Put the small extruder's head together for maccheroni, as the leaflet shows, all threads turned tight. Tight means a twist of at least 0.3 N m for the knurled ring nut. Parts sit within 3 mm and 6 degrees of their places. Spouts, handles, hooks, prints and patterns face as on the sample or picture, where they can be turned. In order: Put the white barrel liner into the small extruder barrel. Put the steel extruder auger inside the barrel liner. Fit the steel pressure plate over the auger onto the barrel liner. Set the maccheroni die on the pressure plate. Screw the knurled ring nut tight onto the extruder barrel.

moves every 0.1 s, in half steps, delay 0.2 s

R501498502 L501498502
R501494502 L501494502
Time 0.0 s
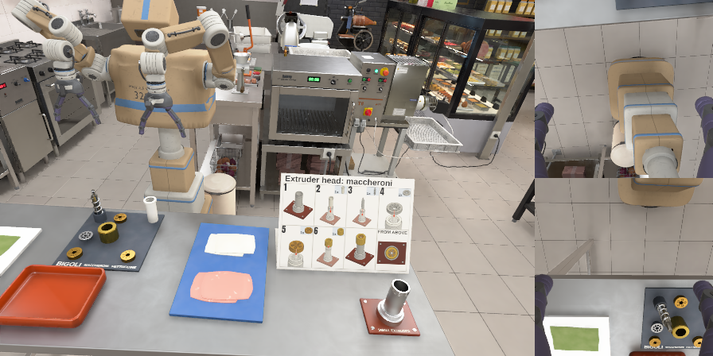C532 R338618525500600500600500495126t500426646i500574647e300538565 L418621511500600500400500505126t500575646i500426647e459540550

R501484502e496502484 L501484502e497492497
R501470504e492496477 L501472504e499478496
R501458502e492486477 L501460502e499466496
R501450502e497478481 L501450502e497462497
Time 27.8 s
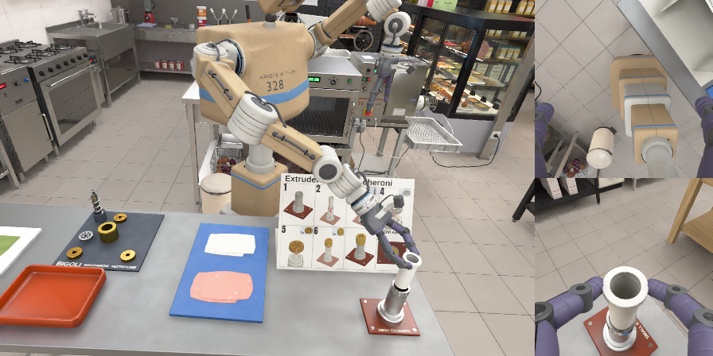C532 R595635385566554448438499421035t500475645i500527646e498569423 L599582506500600500437500422126t500575646i500426647e594504562

R499504504t500522492i500464484
R499510504498500499500
R499510504
R499508504
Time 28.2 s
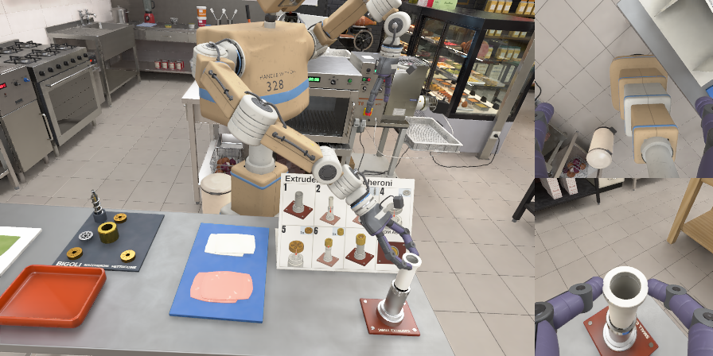C532 R595636385566554448438499421035t500475645i500527646e498569424 L599582506500600500437500422126t500575646i500426647e594504562

hold
hold
R497496503
hold
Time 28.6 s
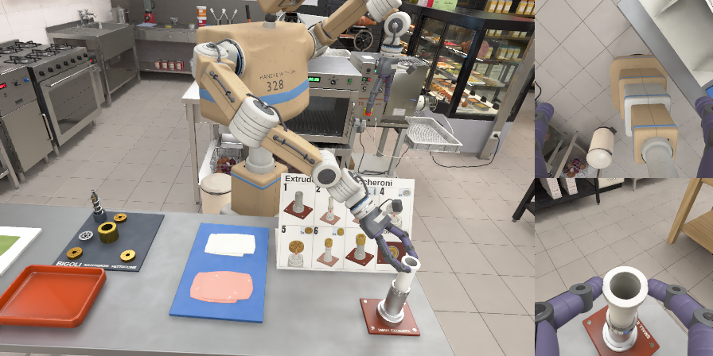C532 R595638385566553447438498421035t500475645i500527646e499571424 L599582506500600500437500422126t500575646i500426647e594504562

R497500503
R499516504
R499534504
R499548504
R497556503501500498500
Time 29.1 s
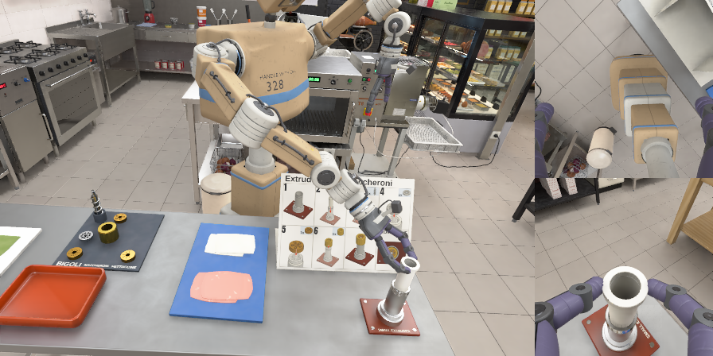C532 R595640385566553447438498421035t500475645i500527646e499572425 L599582506500600500437500422126t500575646i500426647e594504562

R499552504
R497546503
R497534503
R496520505
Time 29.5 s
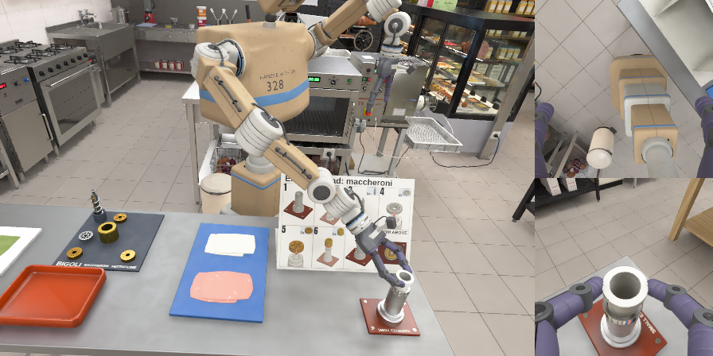C532 R595652385567553448438499421035t500475645i500527646e502580430 L599582506500600500437500422126t500575646i500426647e594504562

R497506503
hold
hold
R497498503
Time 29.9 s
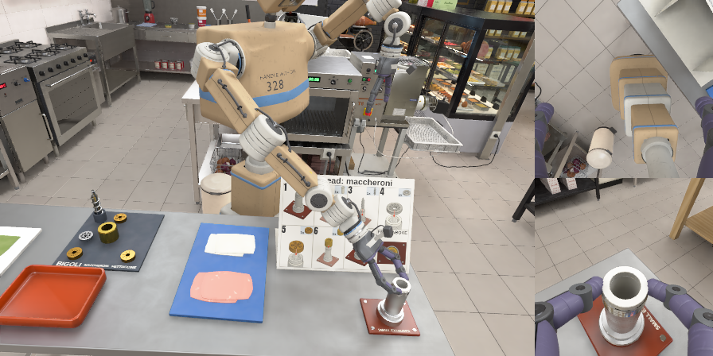C532 R595657385567553447438499421035t500475645i500526646e504585434 L599582506500600500437500422126t500575646i500426647e594504562

Rt500517494i500472489
Rt500506499i500490498
Rt500499500i500501500
Rt500497500i500503500
Rt500495500i500505500
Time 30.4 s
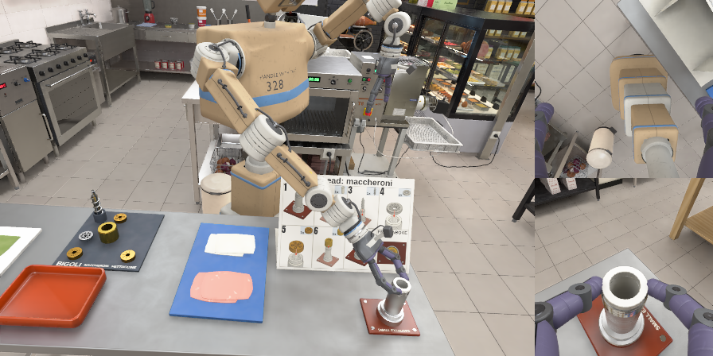C532 R595657385567553447438499421036t500474646i500527646e504585434 L599582506500600500437500422126t500575646i500426647e594504562

Rt500492500i500507500
Rt500492500
Rt500496500i500503500
R497490503
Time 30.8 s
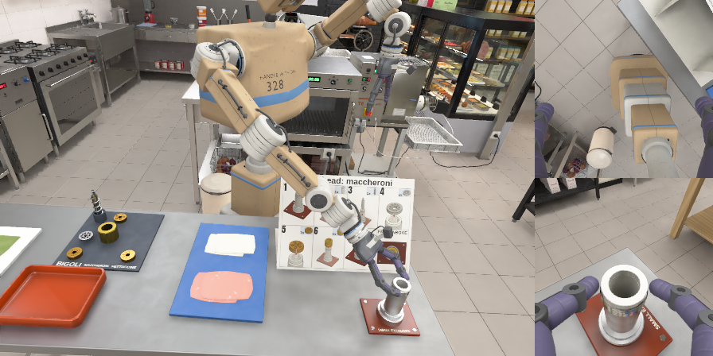C532 R595658385567553447438499421049t500467646i500533646e504585434 L599582506500600500437500422126t500575646i500426647e594504562

R499476504
R499462504
R497454503
R497454503
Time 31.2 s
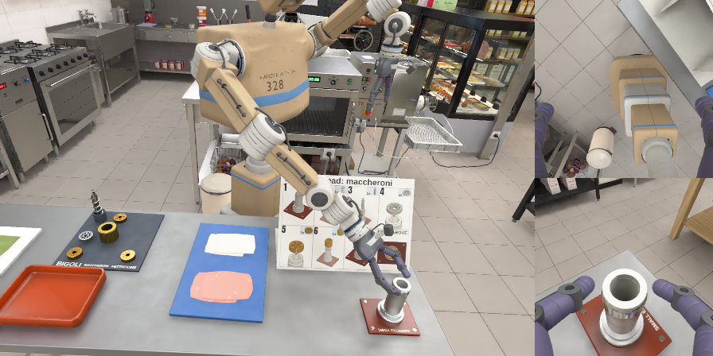C532 R595655385567553447438499421053t500465646i500534646e504584433 L599582506500600500437500422126t500575646i500426647e594504562

R499466504
hold
hold
hold
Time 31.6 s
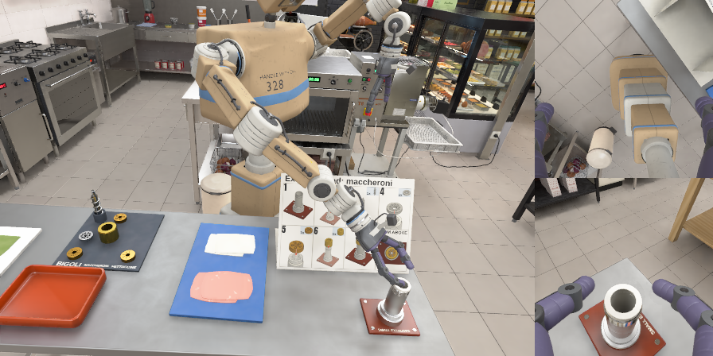C532 R595648385567553447438499421053t500465646i500534646e501577428 L599582506500600500437500422126t500575646i500426647e594504562

hold
B499500495
B498500486
B497500475
B496500465
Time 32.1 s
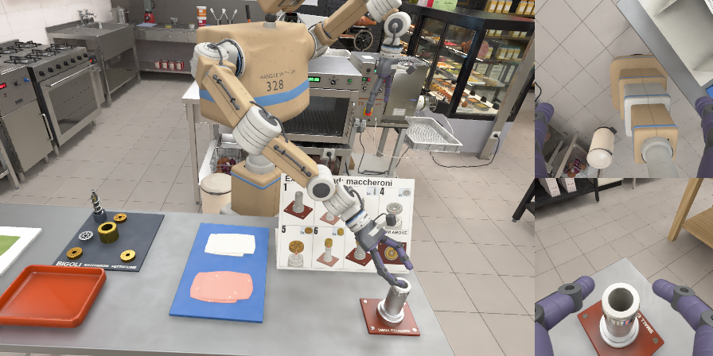C532 R593648384566553447438499422053t500465646i500534646e500577428 L599582505500600500437500423126t500575646i500426647e594504562

B495500455
B494500447
B493500438
B493500433
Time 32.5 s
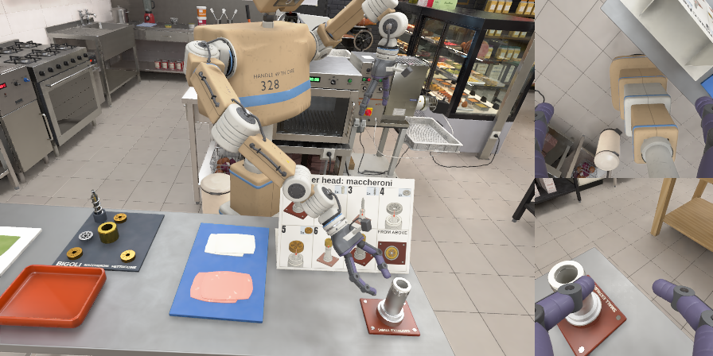C532 R573648376559553439429499430053t500465646i500534646e488577430 L592582496500600500428500431126t500575646i500426647e594504554

B492501427
B491501423
B491500420
B491500420
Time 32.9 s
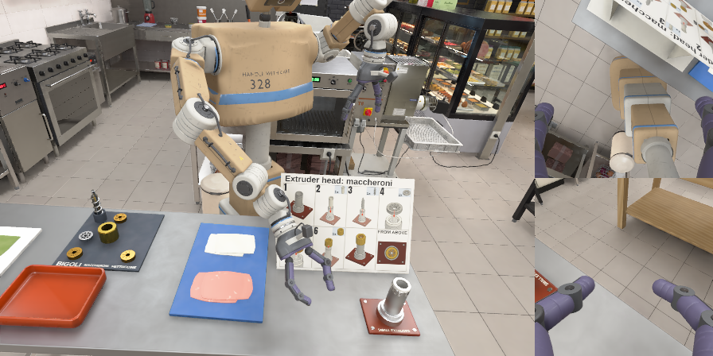C532 R540648369548553430418499443053t500465646i500534646e463577438 L580582483500600501417500444126t500575646i500426647e591504538

B491500419
B491501421
B492501424
B492500427
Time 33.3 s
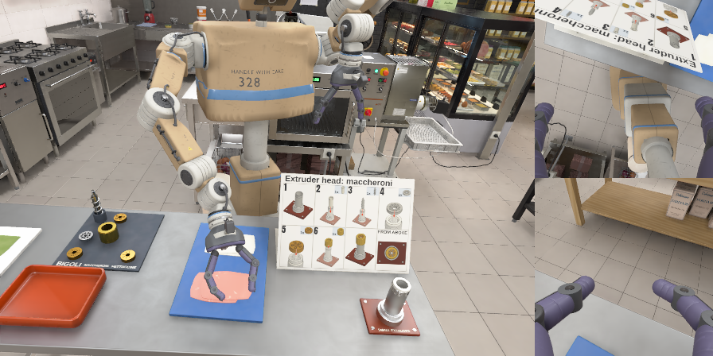C532 R489648369528553420406499467053t500465646i500534646e436577454 L558582468500600501405500468126t500575646i500426647e584504520

B493500435
B493500442
B494500449
B495500460
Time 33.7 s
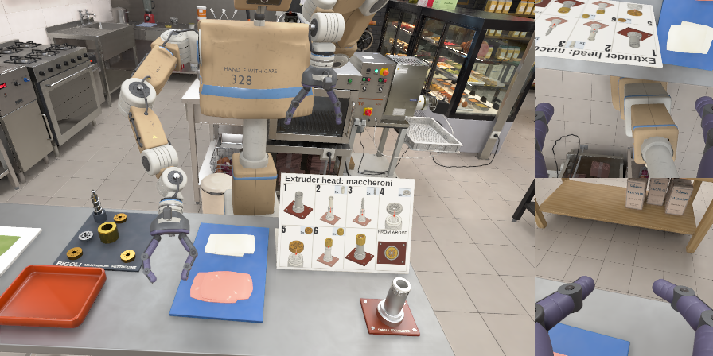C532 R450648378510553416401499487053t500465646i500534646e416577472 L538582461500600501401500489126t500575646i500426647e575504506

B497500470
B498500480
B499500489
hold
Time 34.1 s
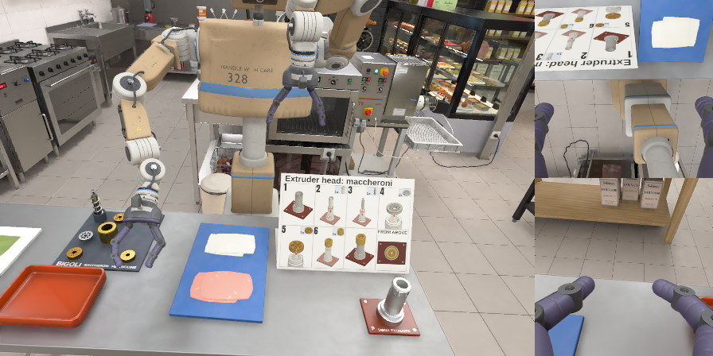C532 R431648386501553415400499498053t500465646i500534646e406577486 L527582459500600500400500500126t500575646i500426647e568504499

hold
R490494520502504499500t500502500i500498500
R477492539505508497500t500512500i500488500
R459490559507514496500
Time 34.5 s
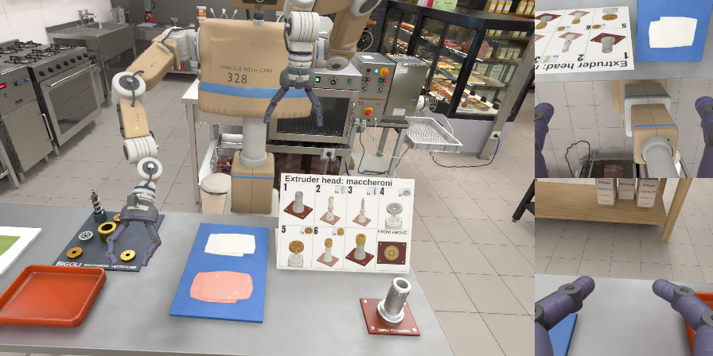C532 R429648388500553415400499500053t500465646i500534646e404577488 L526582459500600500400500501126t500575646i500426647e567504498

R449490573512518493500t500508500i500492500
R445490580515522492500t500506499i500491498
R442490582517526492500t500503500i500497500
R442490584517530490500t500508498i500489497
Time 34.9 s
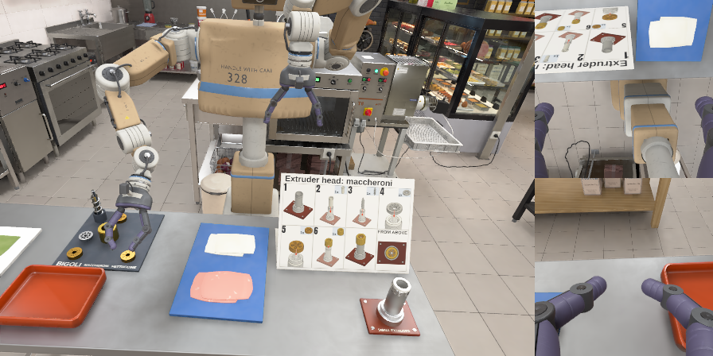C532 R419647401493559420401503511031t500476646i500524646e392573492 L526582459500600500400500501126t500575646i500426647e567504498

R445490580519530491500t500499501i500501501
R445490578519530491500t500508498i500489497
R446492576519530491500t500497501i500504502
R448492575519530491500
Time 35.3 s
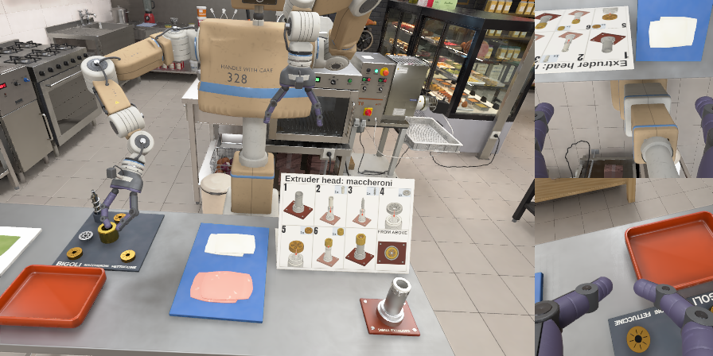C532 R407646418482569430405507532021t500481645i500517645e381570500 L526582459500600500400500501126t500575646i500426647e567504498

R446492575522532489500
R446492575522532489500
R448494575519530491500
R446494576519530491500
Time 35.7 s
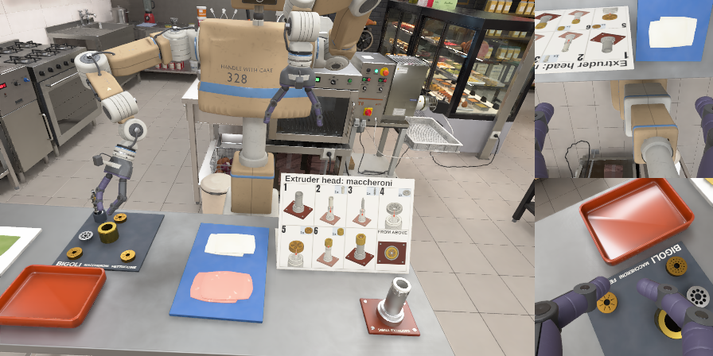C532 R395645434474580445415509552025t500479646i500520647e374568505 L526582459500600500400500501126t500575646i500426647e567504498

R443494580521532491500
R440494583521532491500
R439496585519530491500e474474534
R442502584517526490500e475472539
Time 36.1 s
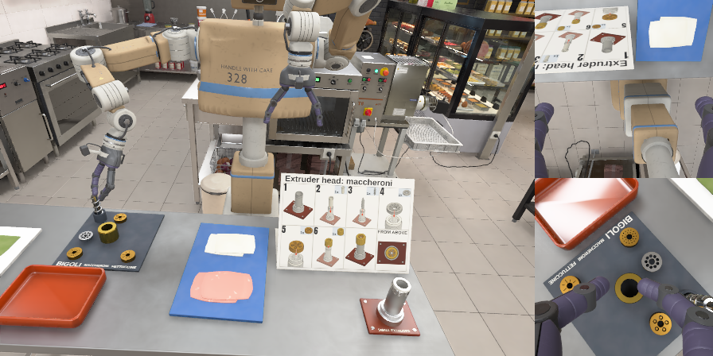C532 R383644451470588462429506570025t500479646i500520647e369565511 L526582459500600500400500501126t500575646i500426647e567504498

R445506578515524492500e476488543
R458516561512518495500e483500533
R472522542509512496500
R488514522
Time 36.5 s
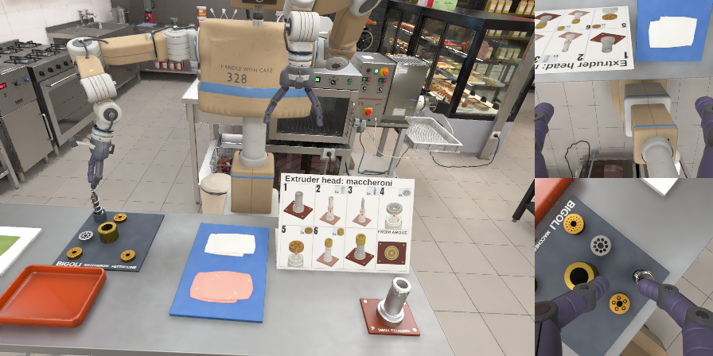C532 R370646467471593478444502583025t500479646i500520647e363560521 L526582459500600500400500501126t500575646i500426647e567504498

hold
hold
hold
R499508502500502500500
R497522503
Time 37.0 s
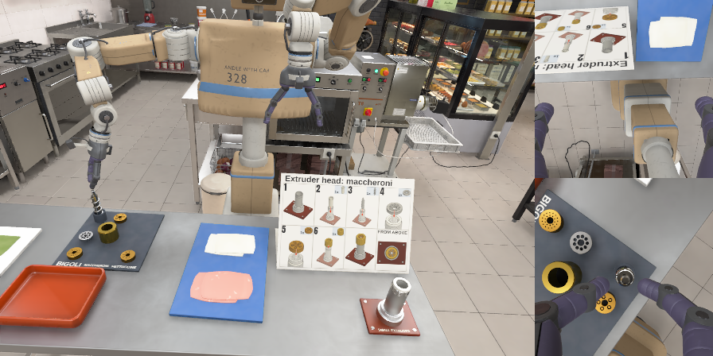C532 R368649471471594482446500584025t500479646i500520647e361561524 L526582459500600500400500501126t500575646i500426647e567504498

R499530504
R501530502
R501528502500500500500
R503524503
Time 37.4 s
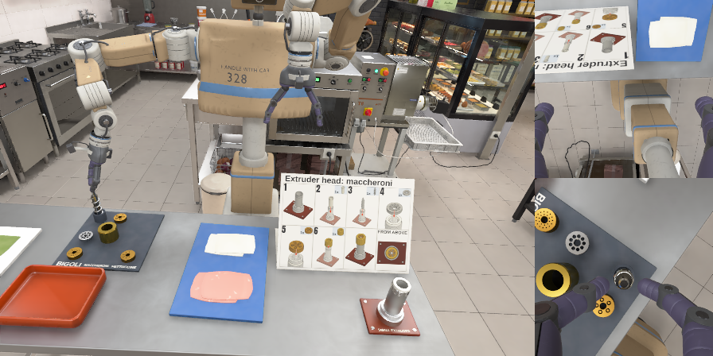C532 R367653471471594482447500585025t500479646i500520647e362562524 L526582459500600500400500501126t500575646i500426647e567504498

R503512503
hold
R501496502
hold
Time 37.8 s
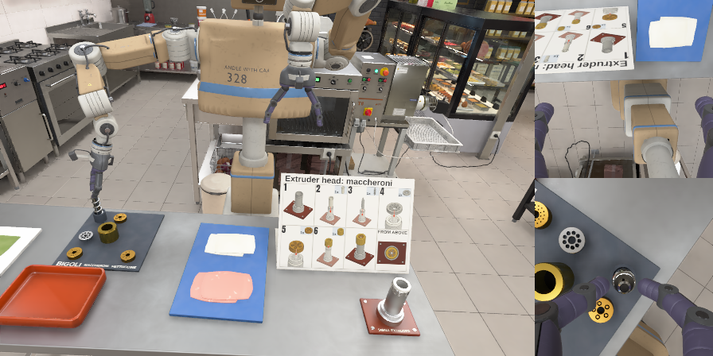C532 R367659471471594482447500585025t500479646i500520647e362565522 L526582459500600500400500501126t500575646i500426647e567504498

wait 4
R501496504
hold
R503496503
hold
Rt500504500i500495500
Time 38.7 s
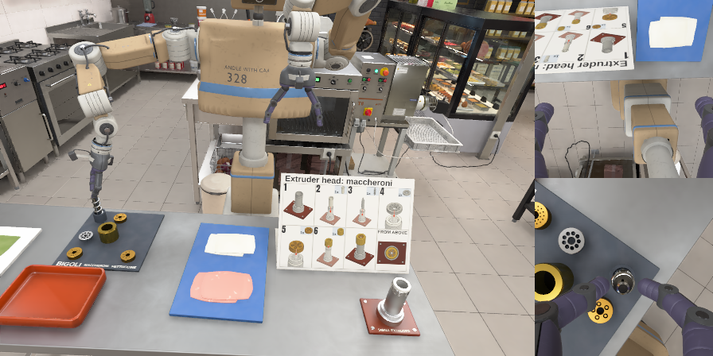C532 R367659472471594482447500585025t500479646i500520647e362565523 L526582459500600500400500501126t500575646i500426647e567504498

hold
Rt500504500i500495500
Rt500504500i500495500
Rt500504500i500495500
Rt500504500i500495500
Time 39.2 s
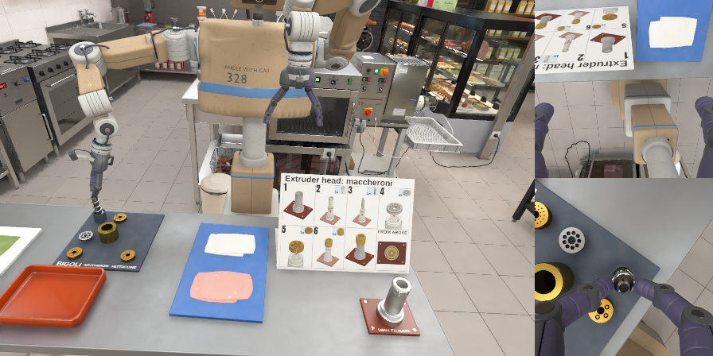C532 R367659471471594482447500585017t500482646i500516647e362565523 L526582459500600500400500501126t500575646i500426647e567504498

Rt500504500i500494500
Rt500504500i500497500
Rt500503499i500493497
Rt500509496i500484492
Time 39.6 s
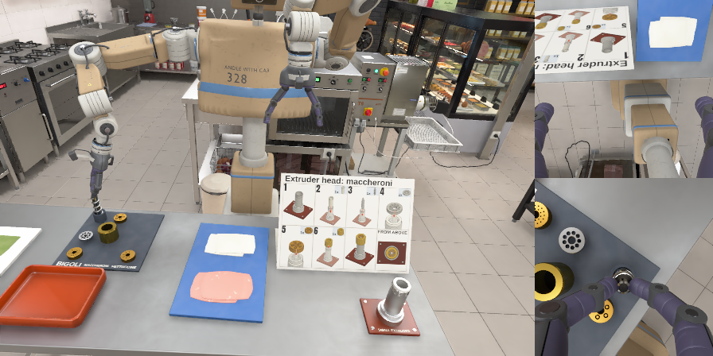C532 R367659472471594482447500585009t500486646i500512647e362565523 L526582459500600500400500501126t500575646i500426647e567504498

Rt500515492i500475486
Rt500516492
R501492502t500517492i500475487
R501484502
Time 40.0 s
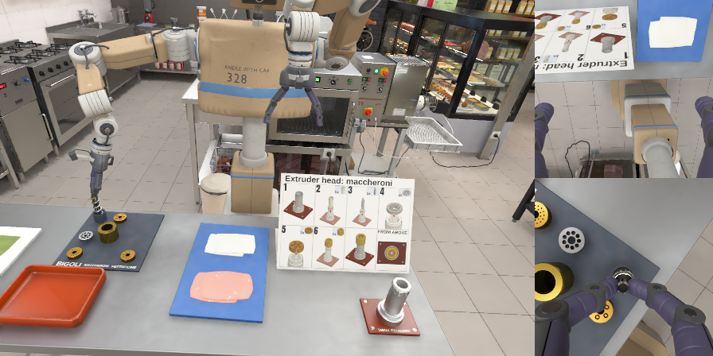C532 R367659472471594482447500585006t500488646i500510646e362565523 L526582459500600500400500501126t500575646i500426647e567504498

R503466503
R504446501
R507426496500498500500
R516416486500494500500e501466490
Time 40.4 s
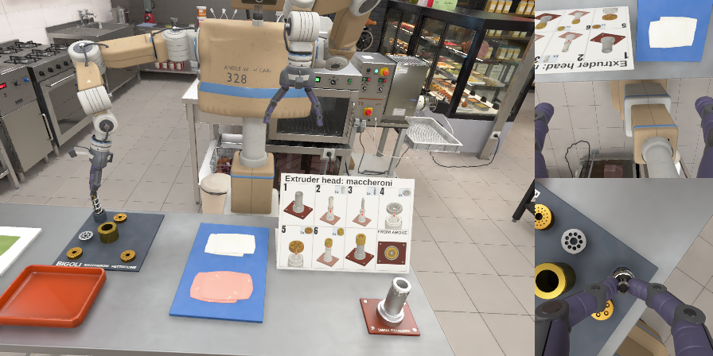C532 R367655472471594482447500585005t500488645i500510646e362564523 L526582459500600500400500501126t500575646i500426647e567504498

R531412469500488500500e510460472
R544420452502484501500e524452451 Le494502498
R556430439502482501500e536444437
R562442432499480502500e546442432
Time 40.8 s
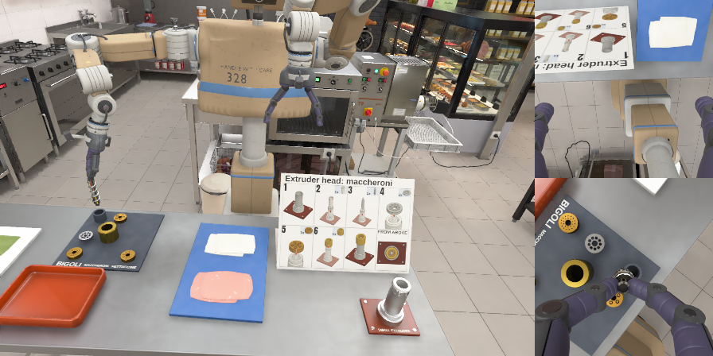C532 R371638466473594480442501581005t500488645i500510646e362557522 L526582459500600500400500501126t500575646i500426647e567504498

R566450427499478502500e554446432
R566456425500476500500e562448434
R569460423500476500500e566450439
R569464423498476499500
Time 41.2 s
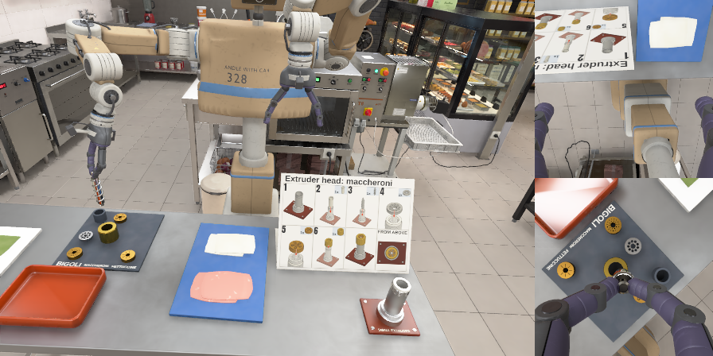C532 R384627451475594477430499571005t500488645i500510646e371545509 L526582459500600500400500501126t500575646i500426647e567504498

R572468420498478499500
R569476423500480500500
R566484427500482500500
R559494437498484499500
